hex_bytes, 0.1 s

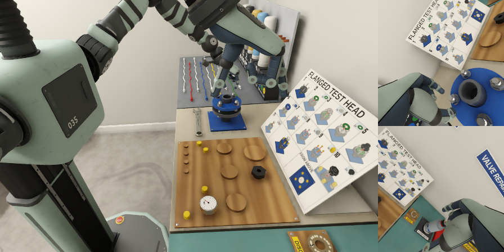R 80 146 278, -1 100 0, 99 1 -12, 61, tips 13 -11 103, 13 89 104, 5 37 62, -9 34 56. L 159 418 854, 0 100 0, -95 0 31, 21, tips 12 -16 104, 13 -63 105, 5 -36 62, -8 -34 56. Base. Camera 573, -4 59 81, 100 6 0

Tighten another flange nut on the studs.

8008008008008008003F88008008008008008008008008008008008007EB7CC8237FA8028DCBE8800800800800800800800800800800800800800800800
